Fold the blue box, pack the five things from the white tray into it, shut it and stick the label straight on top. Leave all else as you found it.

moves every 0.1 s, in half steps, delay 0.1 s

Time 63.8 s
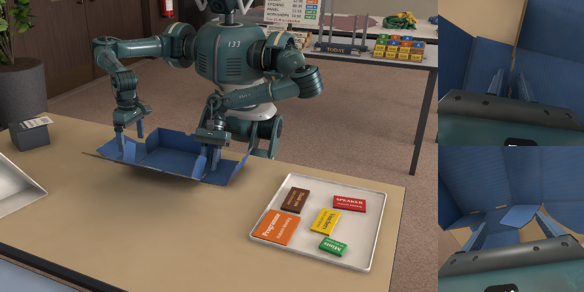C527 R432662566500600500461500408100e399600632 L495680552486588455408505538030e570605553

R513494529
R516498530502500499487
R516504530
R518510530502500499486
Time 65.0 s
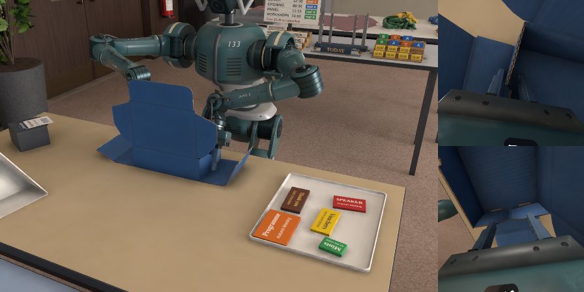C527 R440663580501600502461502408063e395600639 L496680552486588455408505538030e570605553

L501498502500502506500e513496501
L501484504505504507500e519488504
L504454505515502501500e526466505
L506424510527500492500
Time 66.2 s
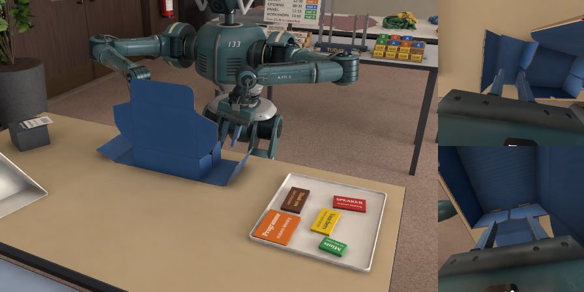C527 R440663580501600501461501408061e395600639 L513655549475597499411477540026e598598562

L569516467525504520500
L561528470522502519500
L538522481514502514500
L514510492
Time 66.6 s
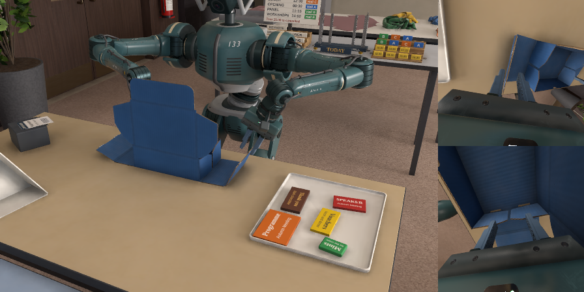C527 R440663580501600501461501408061e395600639 L527658543461590516417457535026e613603571

hold
hold
L484532508500500500497
L470562516500500500492
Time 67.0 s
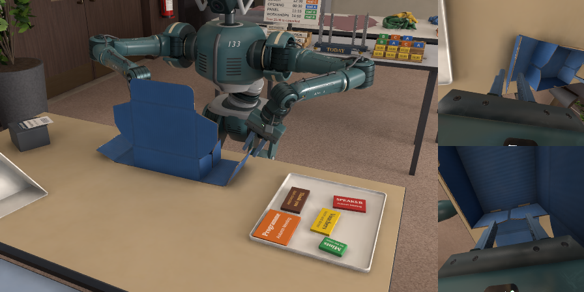C527 R440663580501600501461501408061e395600639 L528658543460590517418456536026e614604572

L465574516
L466568513500500500486
L474554510
L485532506501500502474
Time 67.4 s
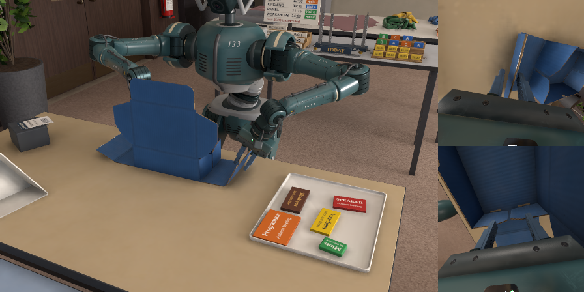C527 R440663580501600501461501408061e395600639 L521674547460590517418456536026e610608569

L494516500
L497506499
hold
L497498499499500496500
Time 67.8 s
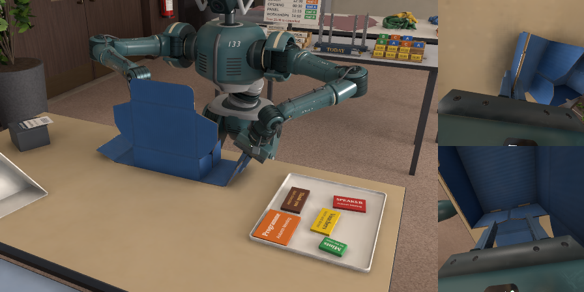C527 R440663580501600501461501408061e395600639 L520677547459590517418456536003e608610568

L494492500494500483500e481480484
L491486504488500468500
L485478506484500459500
L481474507482502453500
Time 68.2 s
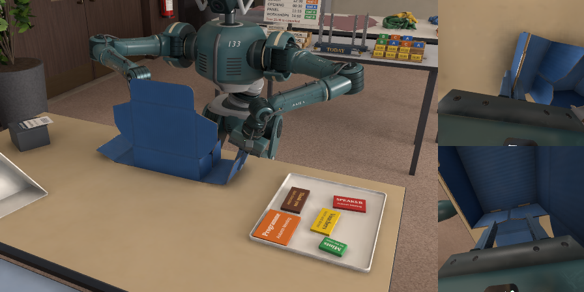C527 R440663580501600501461501408061e395600639 L519675547475596510411473538003e604606565

L476468509481502451500
L473464513481500451500
L467462515483500457500e389452474
R500520504 L462462517486500465500
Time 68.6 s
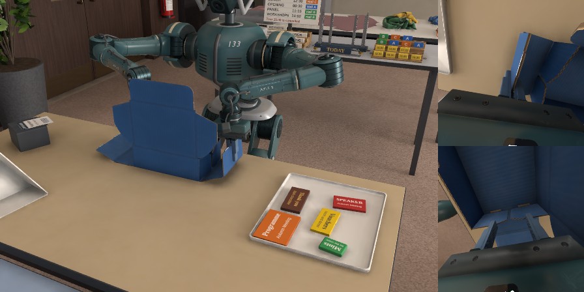C527 R440663580500600501461501408061e395600639 L515667549512599494409513539003e585598557

L456464519493500475500
L452468521496500484500
L450476521499500492500
L448482522500500496500
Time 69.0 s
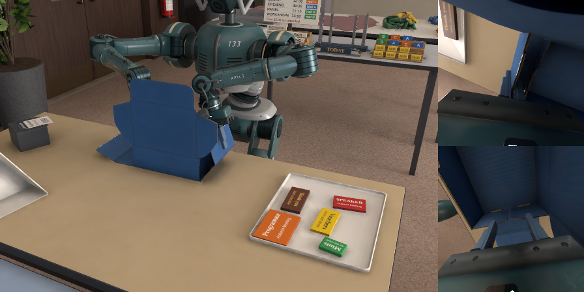C527 R440663580501600502461502408060e395600639 L507659552530594486413533537003e565590555

L448490522
L458498518503500503500
L498508501506500510500
L540520482509500518500
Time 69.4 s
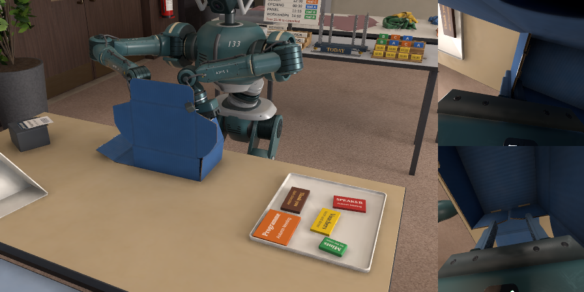C527 R440663580501600502461502408061e395600639 L499655556532594485414535537003e554588556

L564536471510500522500e604520497
L562548472510500520517
L538542483508500514500
L518526491505500509522
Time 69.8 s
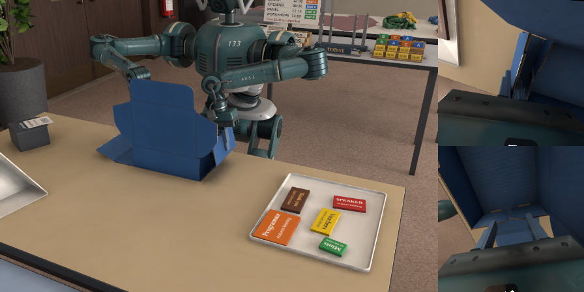C527 R440663580501600502461502408061e395600639 L511662551518598491410520539009e572592555

L507510495
hold
hold
L500494500
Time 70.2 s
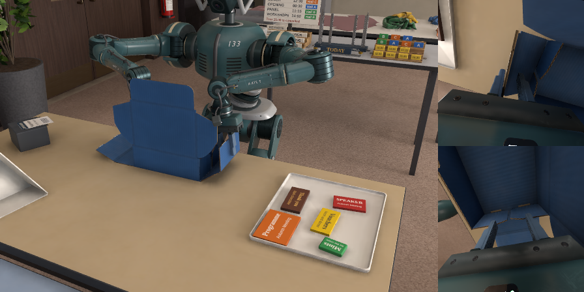C527 R440663580501600502461502408060e395600639 L512664550516599493410517539026e577594556

L496466501501500502500
L492434501501500504500
L488416502
L494418502501500502483
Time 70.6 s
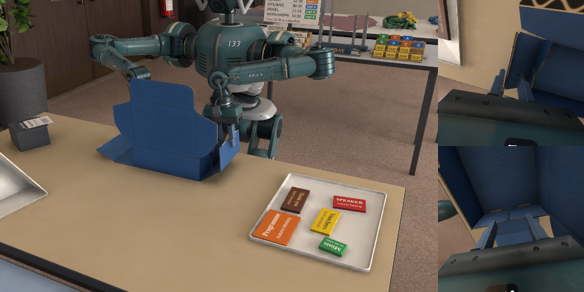C527 R440663580501600502461502408060e395600639 L511654551514599493409515539026e578591556

L522452490507500512500e547486516
L551492476512500525500
L558530473514500531500
L547554478512500532500
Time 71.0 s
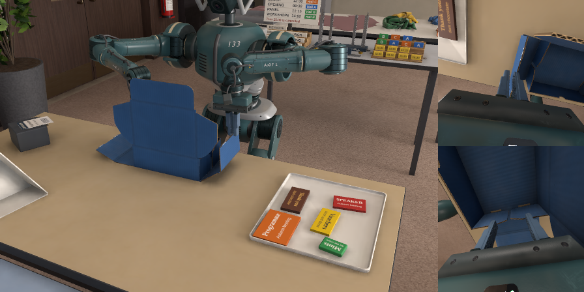C527 R440663580501600502461502408060e395600639 L518647548501600499408501540008e588589560

L532568483512500532500
L525576486514500531500
L513578491514500531500
L507574495511500530500
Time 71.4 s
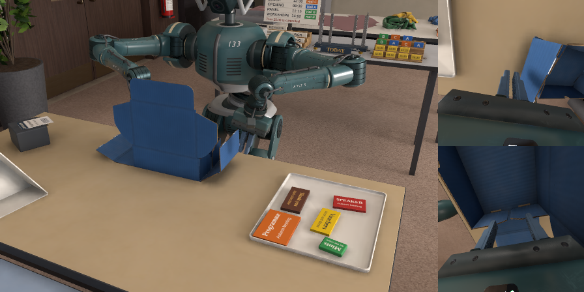C527 R440663580501600502461502408060e395600639 L524662545478597509411476539008e605601566

L503546497507500519500
L501516497
hold
L499502498500500500500
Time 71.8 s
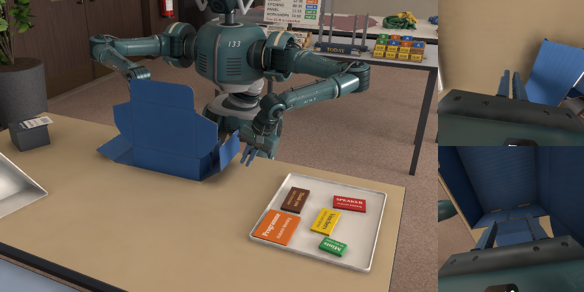C527 R440663580501600502461502408061e395600639 L525670545467593514414464537008e610606569

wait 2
L478496509505500513514
L456492519511500524500e499504498
L447482523513500527500e499502496
L446472521510502526519e494502496
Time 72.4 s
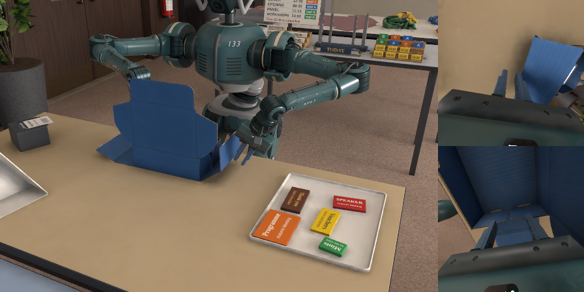C527 R440663580501600502461502408061e395600639 L519668547457588518419453535021e610607569

L448472520507500519500
L447480523505500509519
L445488523
L445496523
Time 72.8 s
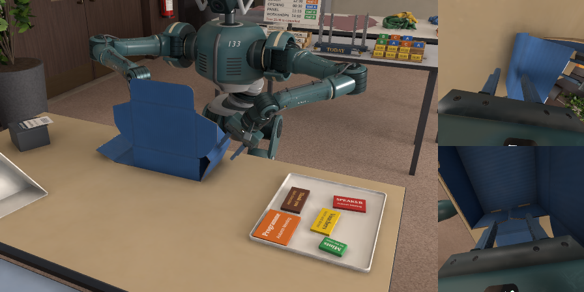C527 R440663580501600502461502408060e395600639 L509663551447582522425443532045e607607567

L448498520499500498500
L453500518497500493500
L459506516494500483500e444478472
L466512513490500474500e435470471
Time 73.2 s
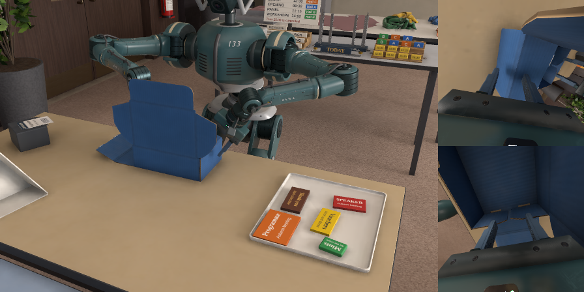C527 R440663580501600502461502408061e395600639 L498662556451584521422446533050e599606562

L477516507484500470500e432468475
L486520503481500469500
L491520499476498471500
L494520496473496474500
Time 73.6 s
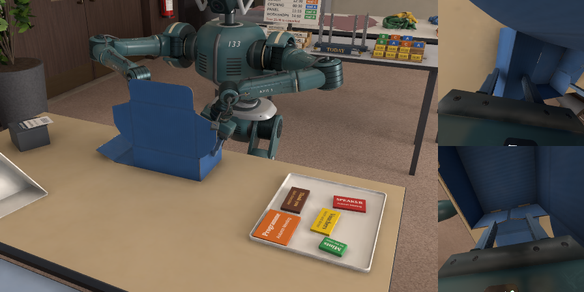C527 R440663580501600501461502408061e395600639 L494666558471595510413469539050e585600557

L496520495470496477500
L498522494467496481500
L501522491466496483500
R498520505506500498507 L505524490465494486493
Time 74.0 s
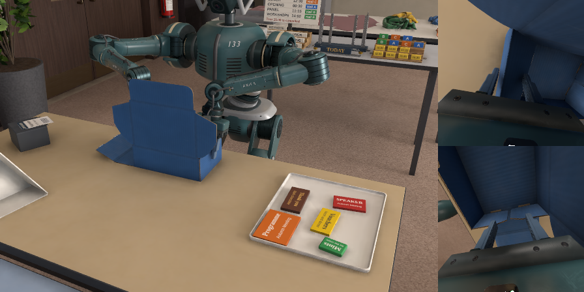C527 R440663580501600501461502408061e395600639 L493670557486598486409493541050e574595555

R497518503 L506524489467494493500e467492498
R496518501 L508524488473496502487e485498499
R498518501 L508522488479500508500
L506522489482502509495
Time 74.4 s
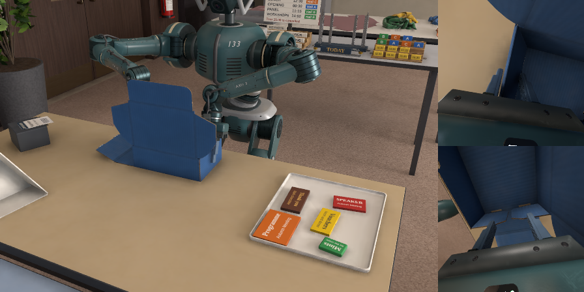C527 R440662580502600502461503408066e395600639 L495674555490593466408504538035e567593554

L505526492488502509500
L503530492495502508500
L500530496498502505500
L501534497
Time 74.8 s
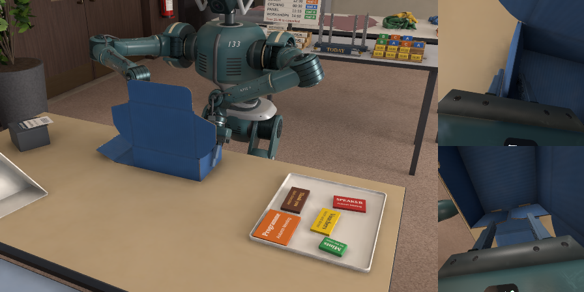C527 R440662580501600502461503408066e395600639 L494677554481588457408499540031e569597554

L500538500
L501536497499500498500
L507522495495496493500
L510504492492492490481
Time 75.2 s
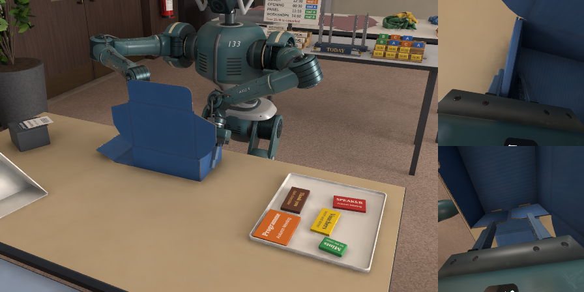C527 R440662580501600502461503408067e395600638 L494678554483589458408501539030e568597554

L510498492491494493500
L510500492494496496500
L506506493
L502510495496498500495e489498500
